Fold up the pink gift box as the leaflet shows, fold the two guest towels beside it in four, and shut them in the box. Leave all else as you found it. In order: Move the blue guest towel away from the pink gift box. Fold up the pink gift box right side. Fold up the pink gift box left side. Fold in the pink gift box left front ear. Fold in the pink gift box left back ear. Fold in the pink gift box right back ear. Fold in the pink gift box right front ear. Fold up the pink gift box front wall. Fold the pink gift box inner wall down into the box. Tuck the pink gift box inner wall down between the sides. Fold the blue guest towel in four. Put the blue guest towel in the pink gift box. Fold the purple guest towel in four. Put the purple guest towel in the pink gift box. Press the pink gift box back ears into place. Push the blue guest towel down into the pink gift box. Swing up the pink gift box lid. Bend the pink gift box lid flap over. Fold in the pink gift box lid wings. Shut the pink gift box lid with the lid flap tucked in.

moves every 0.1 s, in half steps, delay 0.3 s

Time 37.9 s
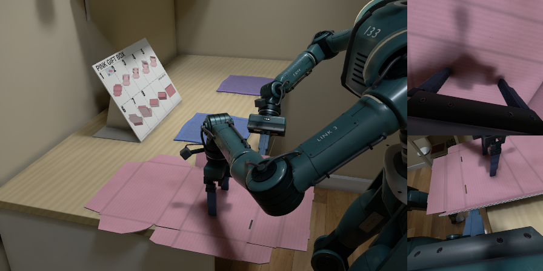C526 R539648517479571433404500529000e601585603 L506657479500600500530500595110e530599407

R491508469
R492512474
R493514477
R492514481
R495514485
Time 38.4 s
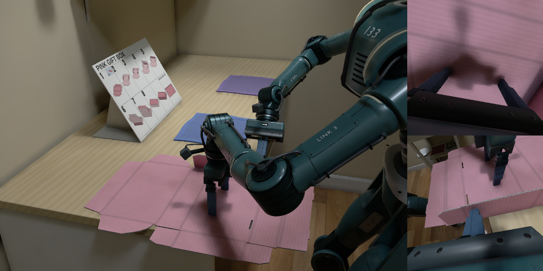C526 R537649508479571433404500529000e595589599 L506657479500600500530500595110e530599407

R497512493
hold
R500504500
hold
hold
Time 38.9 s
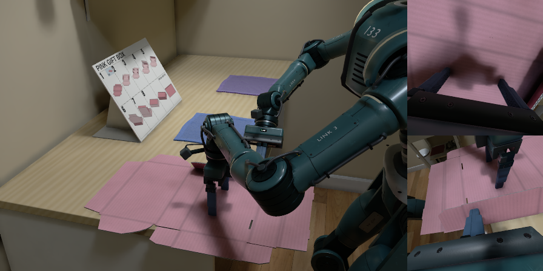C526 R536651505479570432404500529000e593591597 L506657479500600500530500595110e530599407

R503494511
R507486523e511480516
R508484533
R510486534
R508492533
R509496528
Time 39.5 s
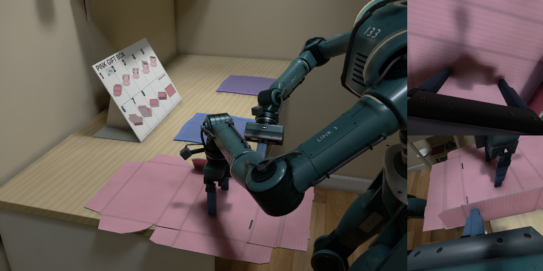C526 R537649509479571432404500530000e595588600 L506657479500600500530500595110e530599407

R507502527
R506506525
R503506518
hold
hold
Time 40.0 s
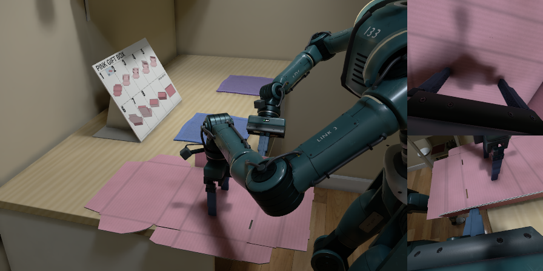C526 R539648516479571432404500529000e601585603 L506657479500600500530500595110e530599407

hold
R503504511
R507506523
R510510534
R511512537
R510508538
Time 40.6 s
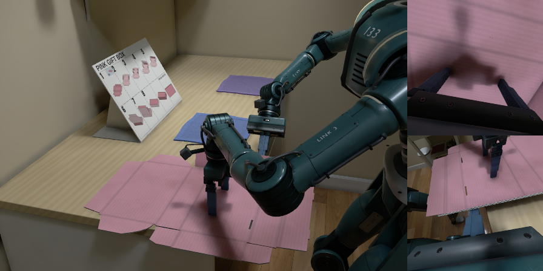C526 R540648519479571433404500529000e603585604 L506657479500600500530500595110e530599407

R511504537
R511502537
R510500534
R505500522
hold
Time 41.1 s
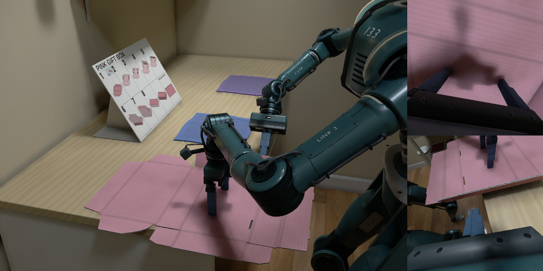C526 R543650528479571432404500529000e610583607 L506657479500600500530500595110e530599407

hold
hold
hold
R494498483
R489496468
R487494460
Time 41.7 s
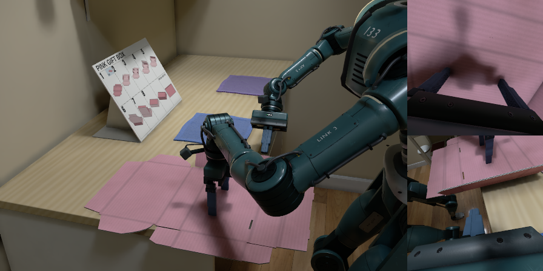C526 R544650532479571432404500529000e612582607 L506657479500600500530500595110e530599407

R488494462
R488494462
R488496462e468504490
R489492461
R488488462
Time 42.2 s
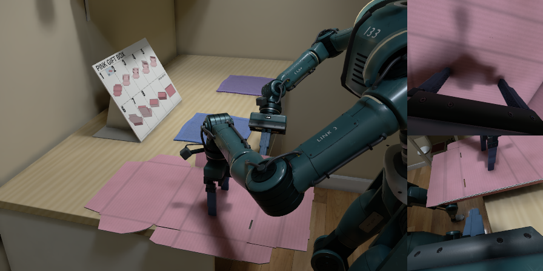C526 R541649523479571432404500529000e606584605 L506657479500600500530500595110e530599407

R489492463
R488496462
R489504461
R488510462
R490516466
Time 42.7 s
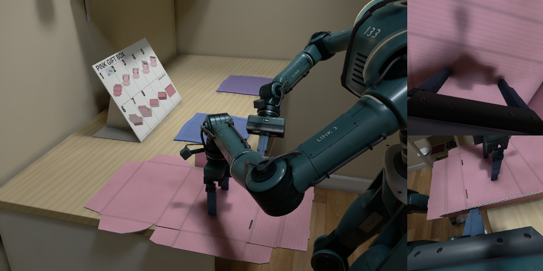C526 R538647513479571432404500529000e598586602 L506657479500600500530500595110e530599407

R490518470
R492516474
R493512477
R494510483
R496514488
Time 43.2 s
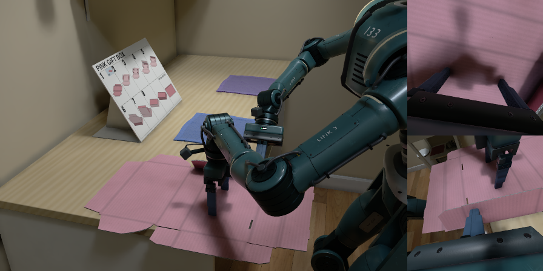C526 R535650505479571433404500530000e592590597 L506657479500600500530500595110e530599407

hold
R497512493
hold
hold
hold
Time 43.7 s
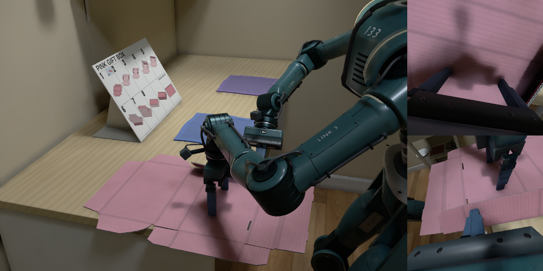C526 R535651503479571432404499530000e591591596 L506657479499600500530500596110e530599407

hold
hold
hold
hold
hold
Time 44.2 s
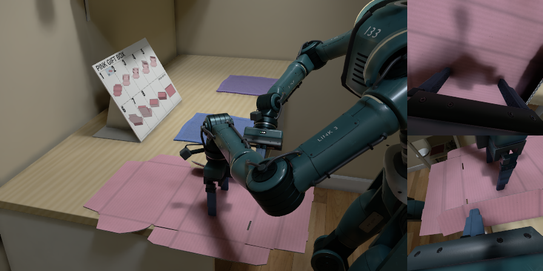C526 R535651503479571432404500529000e590592596 L506657479499600500530500596110e530599407

hold
hold
R498508499
R502502508
R505494519
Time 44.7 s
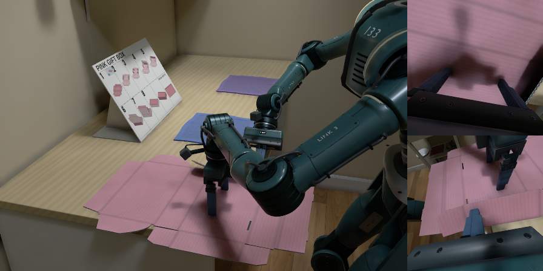C526 R535651502479571432404500529000e590592596 L506657479499600500530500596110e530599407

R508486530
R510482534
R511482537
R509488536
R509494536
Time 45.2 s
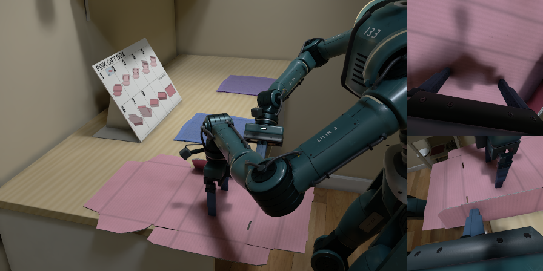C526 R537649508479571432404500529000e594589599 L506657479500600500530500596110e530599407

R510500534
R509500528
R506498525
R507496523
R505496522
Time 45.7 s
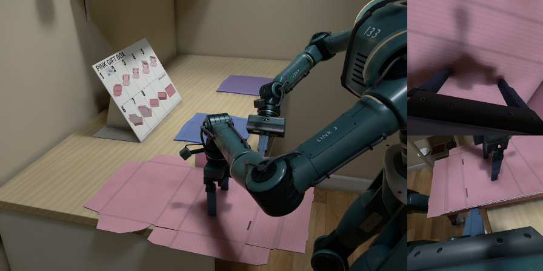C526 R539647516479571432404500529000e601585603 L506657479500600500530500596110e530599407

R503498514
hold
hold
hold
hold
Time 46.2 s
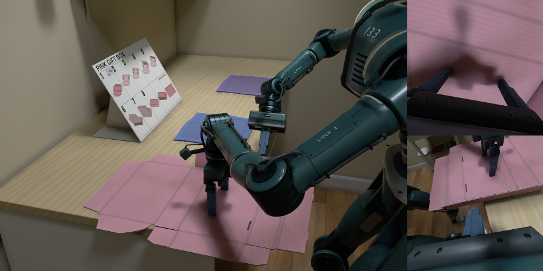C526 R540646520479571432404500529000e604584605 L506657479500600500530500596110e530599407

R501488510e503484507 L502480501
R502474520 L500454500500498500487
R501466526 L494448487504490498500
R503470523500498500510 L492462470508482495476
R496476511507492504507 L490472462510476495500
R488482497515484509506 L491472464512476496480
R485486491519478511500 L491474464513476494500
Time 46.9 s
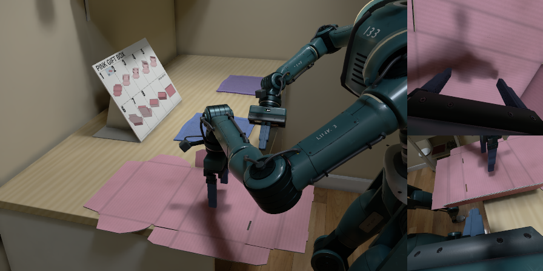C526 R541641524479571432404500529000e607579607 L506649477501600502525498597094e529596403

R486486492519478511508 L492476463511476493486
R485486493519478511500 L493484461511472490500e517486452
R486486492519478511504 L492494458510470487492
R485488491519480511500 L492500455511470486500
R485486491519480511504 L492500455511470486491
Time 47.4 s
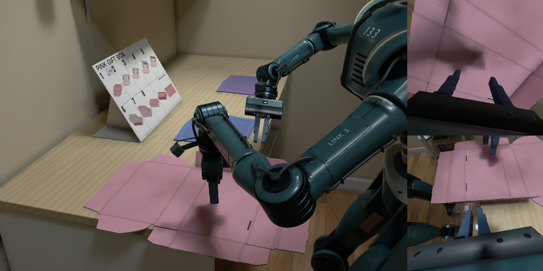C526 R538636524483578439402489513012e600577606 L503642467505599513503487599061e533594391

R486484492519478511500 L492500455512470484500
R485486491517478510510 L491500457512470484491
R479494480518476509500 L491502457511470486500
R475502468517472506511 L492502455511470486491
R472506462519468504500 L492500455511470486500
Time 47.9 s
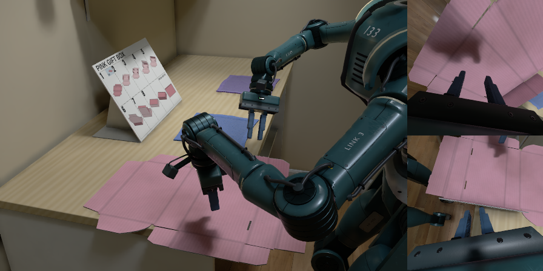C526 R534632522485585450403478491024e591575603 L501642456512596526474478594040e540592380

R472506462519468504511 L491500457511470486491
R471506464519470504500 L492500458511470486500
R471504464517470506512 L492500455512468484492
R472504462517470506500 L492500455512468484500
R472504462520470505512 L492502455509470485500
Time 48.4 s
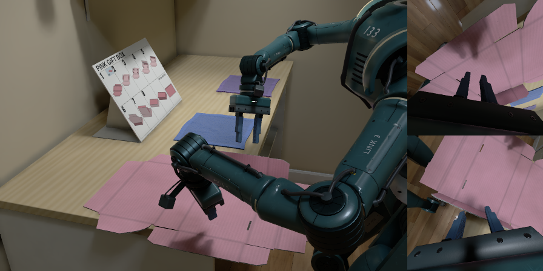C526 R527633513493592462410477462050e574574592 L499642445516590540446474580018e547589371

R472506462520470505500 L492506463508474484500
R469506463517470506511 L493512465509478482500
R471506464517470506500 L494514468507480481500
R471504464519470504511 L494514468507480481497
R472504462519468504500 L491514469507478481500
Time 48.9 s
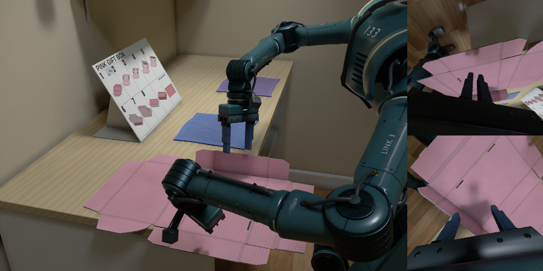C526 R519634504497597476426482436074e560572577 L497642434516584552424477561010e552587365

R473508463517470506508 L492516467507478481491
R478518466514472504500 L494516468505480480500
R484528469509474501507 L494514468505480480500
R487536471508476498500 L492514467507480481500
R487536471507478500506 L492514470506480483500
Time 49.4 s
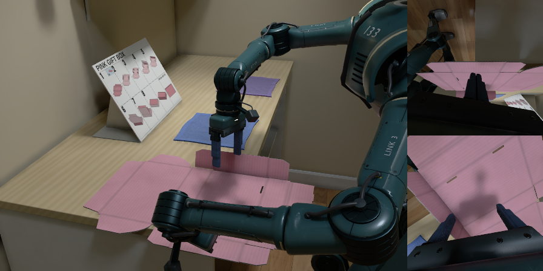C526 R512636494498600491447491416097e551570560 L495646425520577561411489543000e553588365

R488536469507476500500 L495508481504488489500
R487534471507478500500
R491534480504486500500 L500500500
R497536493
R498536499
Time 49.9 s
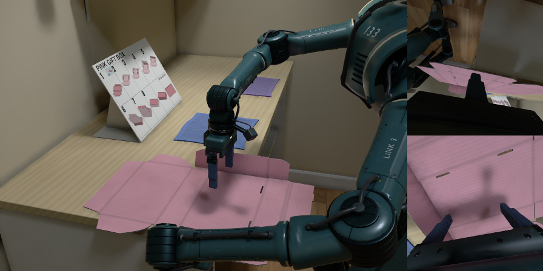C526 R508645486500600498467499406110e549574546 L494649418521570568404500530000e553590366

R498534499
R501526498
R501518498
R498512499
R500512500
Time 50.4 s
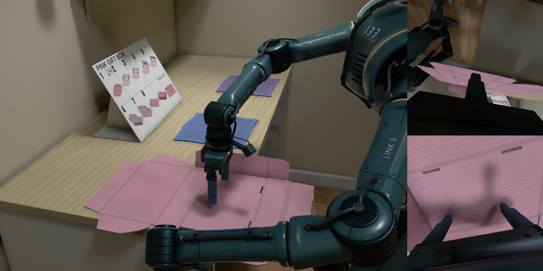C526 R507654484500600500471500404110e549578542 L494649418521570568405500530000e553590366

R500512500
R500512500
hold
hold
hold
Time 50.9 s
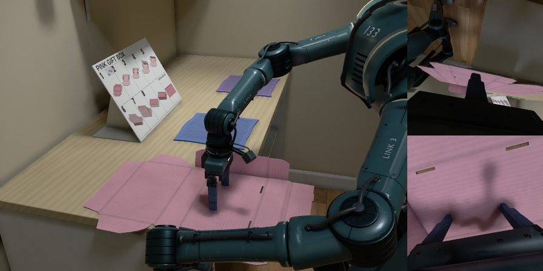C526 R507658484500600500471500404110e550580541 L494649418521570568405500530000e553590366

R500506500 L501518510
L503534518
R500508500 L504542524
L503540523
L505538526
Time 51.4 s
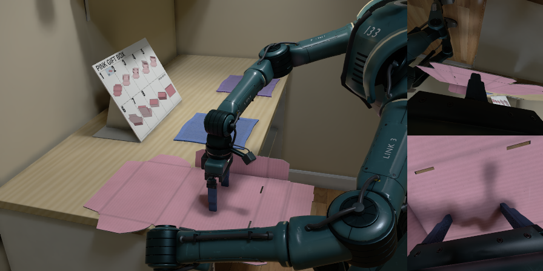C526 R507658484500600500471500404110e550580541 L494651420521570568405500530000e553592367

L508532530
L508522530
L507508527
L506490517e501490491
L504472509
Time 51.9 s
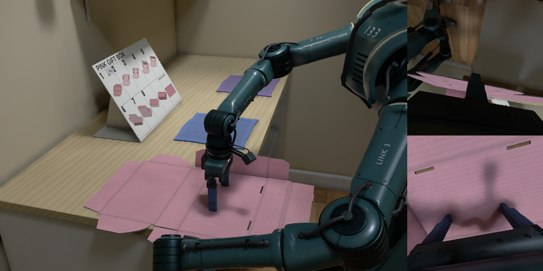C526 R507658484500600501471501404110e550580541 L495661427521570568405500530000e552597371

L503464511500500500500
L503462514
L503464518
L504466524
L507470527
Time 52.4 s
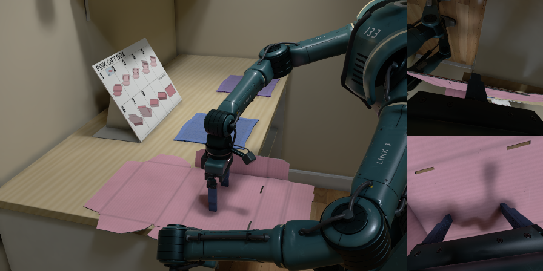C526 R507658484500600501471501404110e550580541 L497657430521571567404500529000e553594368

L508472533
L509476536
L511480537
L512488538
L511494539
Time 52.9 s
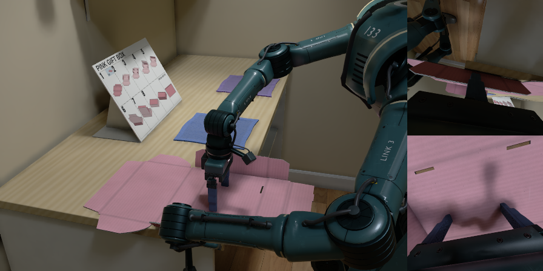C526 R507658484500600501471501404110e550580541 L498649436521571567404500530000e553592367

L511502539
L510508538
L510512534
L509514528
L509514524
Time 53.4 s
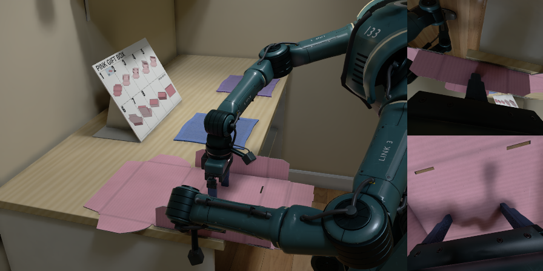C526 R507658484500600501471501404110e550580541 L501647445521571567404500530000e552593369

L508512521
L505508515
hold
hold
hold
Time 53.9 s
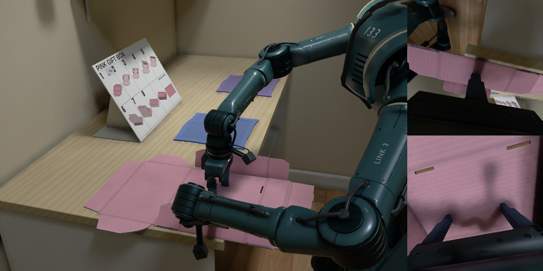C526 R507658484500600501471501404110e550580541 L503650450520571567404500529000e552595371

hold
hold
hold
hold
hold
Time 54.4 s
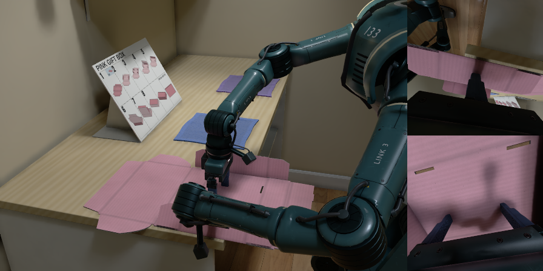C526 R507658484500600501471501404110e550580541 L503650450520571567404500529000e551595371

hold
hold
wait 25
L499492495
L495484481
L488480465
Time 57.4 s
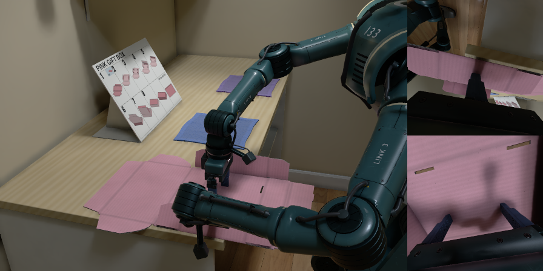C526 R507658484500600501471501404110e550580541 L503650450520571567404500529000e551595371

L486484457
L485494456
L485502456
L485502451
L485498451
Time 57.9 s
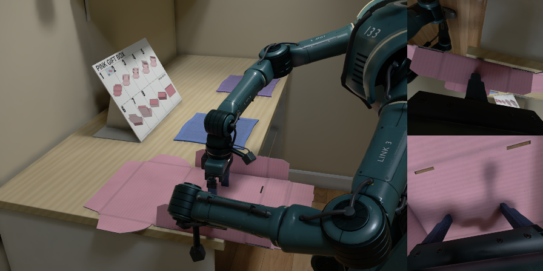C526 R507658484500600501471501404110e550580541 L501646443521571568405500530000e553592368

L489496468
hold
hold
hold
hold
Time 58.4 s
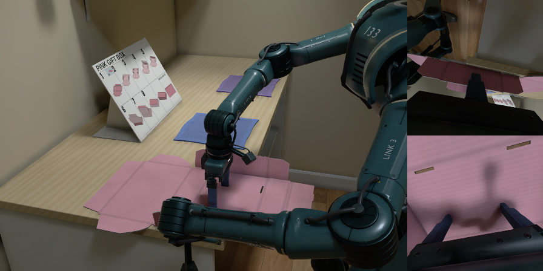C526 R507658484500600501471501404110e550580541 L498646433521571568404500530000e553590366

hold
L497504501
hold
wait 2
L528506489486500503500
L557512478472500509500
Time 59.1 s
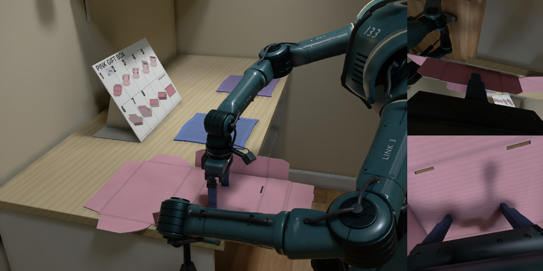C526 R507658484500600501471501404110e550580541 L497646433521571568405500530000e553591366

L573514476465500512500
L572514478466500510500
L567516482469500509500
L564518487472500509500
L562518493473500507500
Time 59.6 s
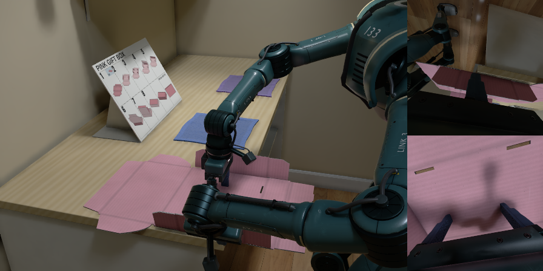C526 R507658484500600501471501404110e550580541 L511649429515585550404500529000e560581358

L559516496475500506500
L543512507484500504500
L526506518
L518502527
L516502528
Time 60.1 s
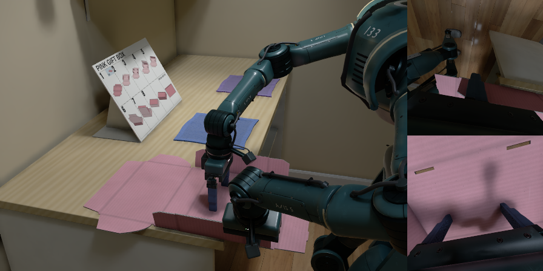C526 R507658484500600501471501404110e550580541 L526653427509595530404500529000e563575354

L514500534
L510500538
L504500544e481530519
L497502545
L487502541
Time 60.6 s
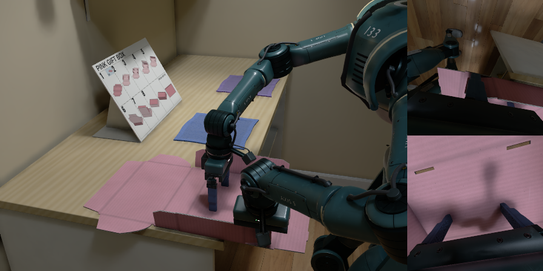C526 R507658484500600501471501404110e550580541 L530653435509595529404500529000e562581357

L479502534
L472500527
L468500523
L467500515
L463500511
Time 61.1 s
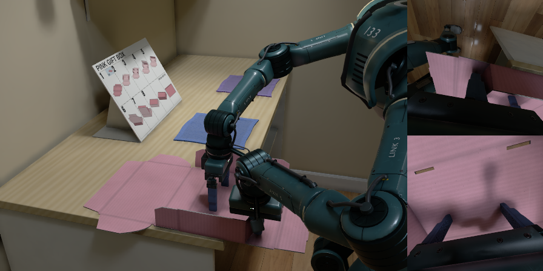C526 R507658484500600501471501404110e550580541 L526653445510595529404501529000e556589363

L463500503
L468500499
L480502498
hold
hold
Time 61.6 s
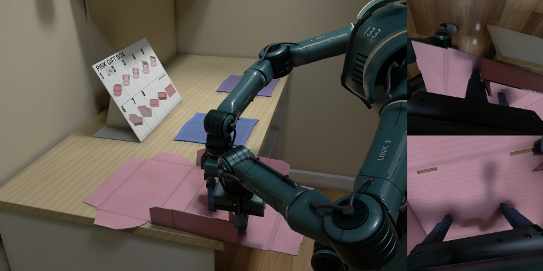C526 R507658484500600501471501404110e550580541 L518653447509595529404500529000e553592368

hold
L519498500
L538496499
L546492493
L544488482500500500500
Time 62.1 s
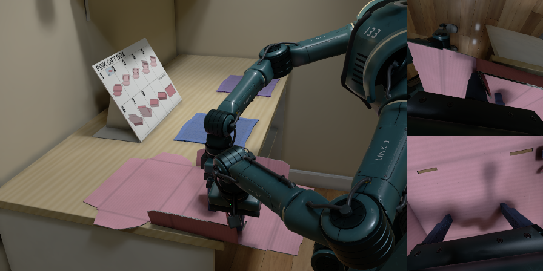C526 R507658484500600501471500404110e550580541 L518653447509595529404500529000e553592368

L535480472
L530472466
L515460472
L502452480
L495446485
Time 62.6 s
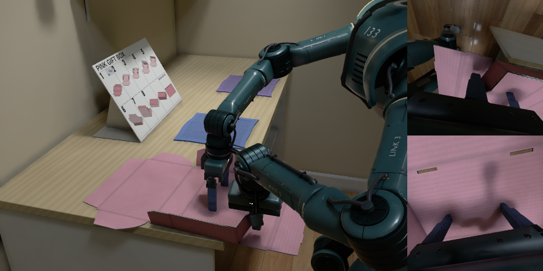C526 R507658484500600501471500404110e550580541 L529649442509595529404500529000e558585360

L495450485
L496468491
L498490496
hold
hold
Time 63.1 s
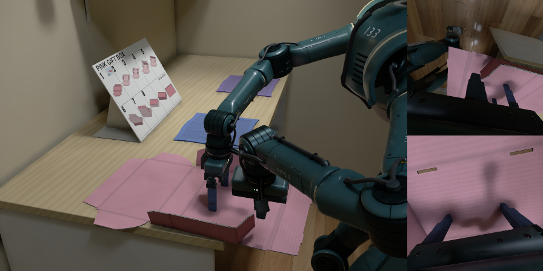C526 R507658484500600501471500404110e550580541 L528637438509595529404500529000e560576356

L457500502500502500500
L413500501500504500500
L391500502500504500500
L392502501500504500500
L394502502500504500500
L392502501499504502500
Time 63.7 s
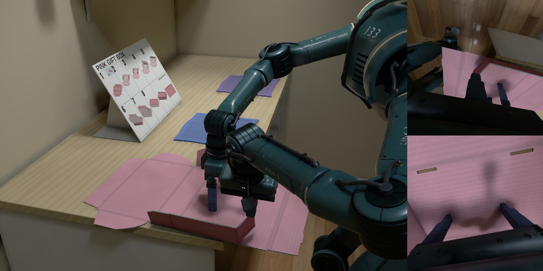C526 R507658484500600501471500404110e550580541 L517637438510595529405500531000e554582362

L392502501499504502500e444514558
L396504503499504502500
L413512508
L431522517
L442528519
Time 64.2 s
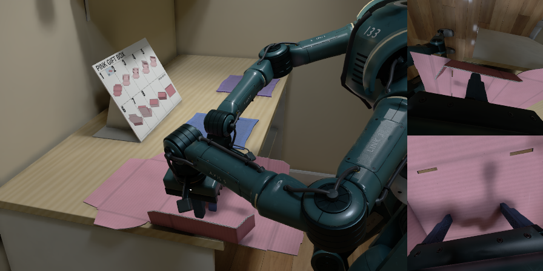C526 R507658484500600501471501404110e550580541 L489637438511595529406500535000e540589376

L444530520
L444530520
L446530519
L467532515
L492536514
